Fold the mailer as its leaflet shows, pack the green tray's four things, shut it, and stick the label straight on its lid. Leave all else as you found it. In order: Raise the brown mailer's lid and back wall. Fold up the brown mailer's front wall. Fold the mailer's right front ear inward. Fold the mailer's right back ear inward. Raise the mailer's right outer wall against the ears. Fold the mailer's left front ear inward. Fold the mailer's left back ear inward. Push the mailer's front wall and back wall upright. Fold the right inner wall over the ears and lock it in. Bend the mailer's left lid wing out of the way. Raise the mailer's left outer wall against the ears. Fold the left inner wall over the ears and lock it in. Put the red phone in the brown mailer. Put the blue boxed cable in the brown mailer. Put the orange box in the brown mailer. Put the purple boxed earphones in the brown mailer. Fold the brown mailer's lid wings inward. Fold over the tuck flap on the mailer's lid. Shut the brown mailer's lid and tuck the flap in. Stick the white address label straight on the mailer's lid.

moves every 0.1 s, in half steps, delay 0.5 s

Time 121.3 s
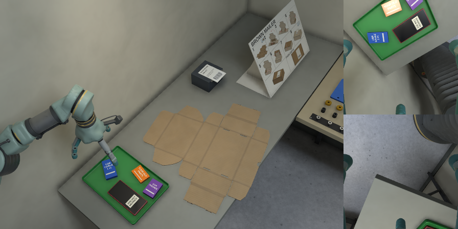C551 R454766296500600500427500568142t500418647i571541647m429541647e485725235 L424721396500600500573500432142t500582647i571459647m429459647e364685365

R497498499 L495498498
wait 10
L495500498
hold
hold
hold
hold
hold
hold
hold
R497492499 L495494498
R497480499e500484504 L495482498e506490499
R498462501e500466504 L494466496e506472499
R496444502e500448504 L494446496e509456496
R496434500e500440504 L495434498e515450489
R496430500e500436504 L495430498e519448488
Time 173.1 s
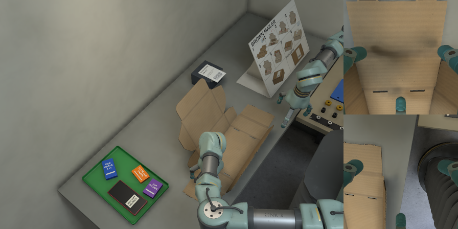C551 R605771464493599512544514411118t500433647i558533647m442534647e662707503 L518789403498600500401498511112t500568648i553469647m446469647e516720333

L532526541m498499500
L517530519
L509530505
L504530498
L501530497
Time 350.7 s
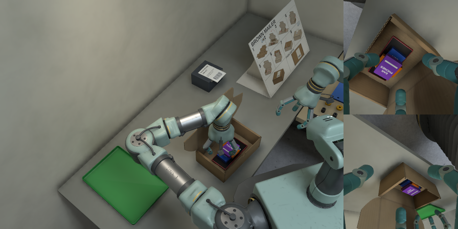C551 R598751445466594495450477417088t500448647i545526647m455526646e684701424 L527760417504600507406506465075t500546647i539478647m461477647e463711388

L431480449515544489500
hold
L491496493
hold
hold
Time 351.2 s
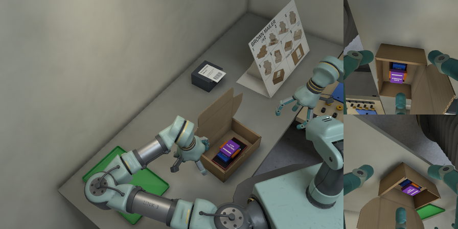C551 R598751445466594495450478417088t500448647i545526647m455526646e684701424 L503753400524596516405520522088t500552647i545474647m455474647e438709350

hold
hold
hold
hold
L501498497
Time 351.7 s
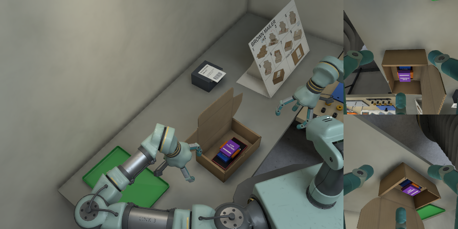C551 R598751445466594495450478417088t500448647i545526647m455526646e684701424 L497751395530594517409522536088t500552647i545474647m455474647e434709333

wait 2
B500498504
B500490514
B501480530
B502469545
L510496502 B502460558
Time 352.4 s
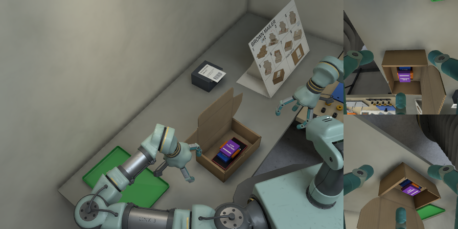C551 R598751445466594495450478417088t500448647i545526647m455526646e684701424 L497751395529594517409522536088t500552647i545474647m455474647e434709333

B503454567
B504450574
B504449576
B503450574
B503455568
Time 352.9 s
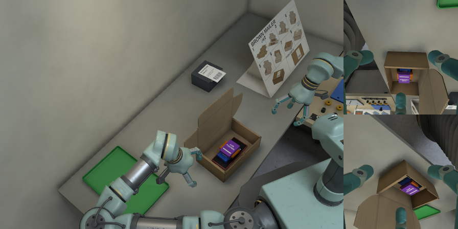C551 R594751449467594492458478412088t500448647i545526647m455526646e683701434 L499751390528594520406522527089t500552647i545474647m455474647e440709325

B503461559
B502469546
B501479531
B501490515
hold
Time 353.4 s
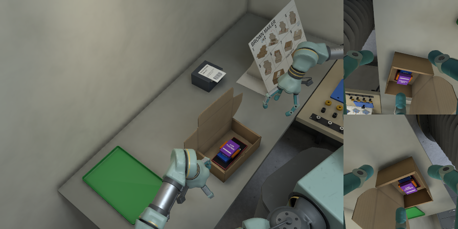C551 R586751460470594484482478404088t500448647i545526647m455526646e675701467 L509751378522594526402522502089t500552647i545474647m455474647e468709300

hold
hold
hold
hold
hold
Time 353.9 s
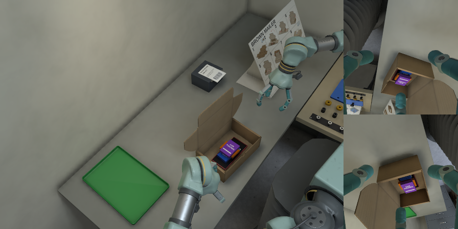C551 R581752464472594480494477403088t500448647i545526647m455526646e666701485 L514751374518594529403522490089t500552647i545474647m455474647e486709289

hold
hold
hold
Rt500499500i501501500m499500500
Rt500493502i507504502m494503502
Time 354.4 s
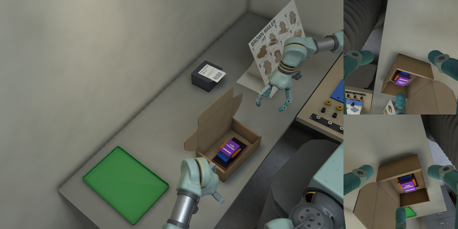C551 R580751464472594480493478403088t500448647i545526647m455526646e667701485 L514751373518594529403522490089t500552647i545474647m455474647e486709289

Rt500484502i515509502m485509502
Rt500475500i522512500m479512501
Rt500479499i519511498m480511499
Rt500487498
Rt500494499
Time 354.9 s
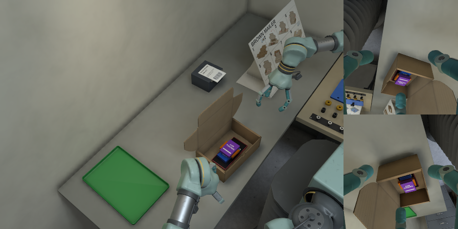C551 R580751464472594480493478403089t500447647i545526647m455526646e667701485 L514751373518594529403522490089t500552647i545474647m455474647e486709289

Rt500497499m499501499
hold
R496492500504492505500t500510500i495497500m506497500 L498492510504510505500t500498500i499501500m501501500
R479478507513470516500t500513500i490494500m510494500 L489478540516532513500t500492500i490506499m510505499
R462464512522448527500t500512500i490494500m510494500 L480464570529556522500t500498500i498501500m502501500
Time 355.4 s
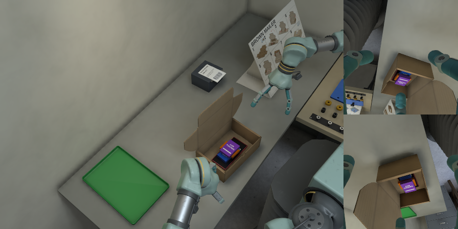C551 R580751464472594480493478403142t500420647i570540647m429540647e667701485 L514751373518594529403522490089t500552647i545474647m455474647e486709289

R449454517530432535500t500508499i491495499m509495499 L471456591539572529500
R443452520532428539500t500506500i491495500m509495500 L470452598540580533500
R441450519532426539500t500505500i490494500m510495500 L469450600543582534500i502499500
R442450518532426539500t500505500i490494500m510494500 L469450600543582534500
R442450518533424538500t500506500i490494500m510494500 L469450600543582534500
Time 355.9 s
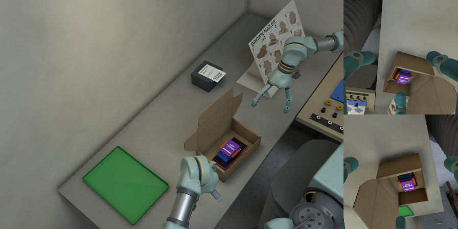C551 R579750464470593481502481402128t500428647i563536647m437536647e666701485 L513750376518593531402519499079t500548647i541477646m459476647e486708290

R443450520534424540500t500507500i496498500m504498500 L467450601543582534500
R443450520534424540500t500508500i496498500m504498500 L467450601543582534500
R443450520532424541500t500509500 L465450602543582534500
R441450521532424541500t500501500i493496499m507496499 L467452601543582534500
R449456517528434536500i499499500m501499500 L470456589539572531500
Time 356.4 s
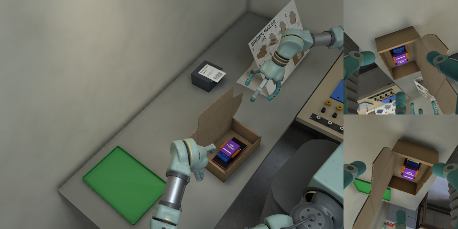C551 R567741468455588482551508414100t500438647i549528647m451528647e663699485 L506741396519587546415491552083t500550647i543475647m457475647e483708301

R466470512522456526500t500501500i497498500m503498500 L482470560526550521500
Rt500514499i486492498m514492498
R496492500505492507500t500504500i501501500m499501500
hold
Rt500496500
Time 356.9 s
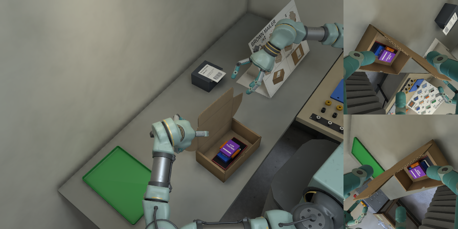C551 R555731472444579474579541455084t500447647i542524646m458524646e657699486 L500731417530577556461457581084t500550647i543475647m457475647e481707315

R501498497m496502500
Ri502501500
hold
hold
R503496497
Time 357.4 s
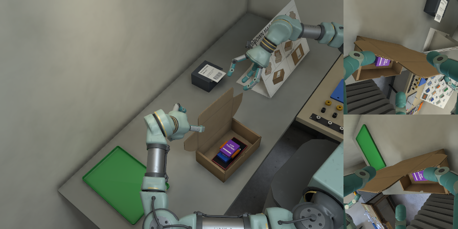C551 R551728473442576471581551470079t500451647i540524647m459524647e654700486 L498728423534575557477448582084t500550647i543475647m457475647e481707322

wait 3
R488516492497500499500 L507516512501498497500
R473534488496498500500 L514534527499498494500
R462552481493498499500 L520550537499498492500
R455558482491498499500t500499500i501500500m499501500 L521556543498498490500t500501500i501499500m499500500
R456558484491500499500 L521556543498496490500
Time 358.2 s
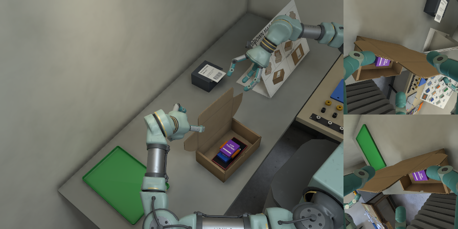C551 R551728473442576471581550470083t500450646i543525647m457525646e654700486 L498728423534575557477448582084t500550647i543475647m457475647e481707322

R460556482491502499500t500498500i501501500e459528500 L522552541496494491500m499499500
R474540489491514489500t500499500m499500500 L514540527485484491500t500501500
R490526496487528475500t500501500i499500500m500499500 L505524511474470489500t500499500i499501500m501501500
R502512504485542465500 L496514500464458487500m501501500
R507508506481548460500t500504500i497498500m503498500 L493508494461452486500t500496500i497502500m503502500
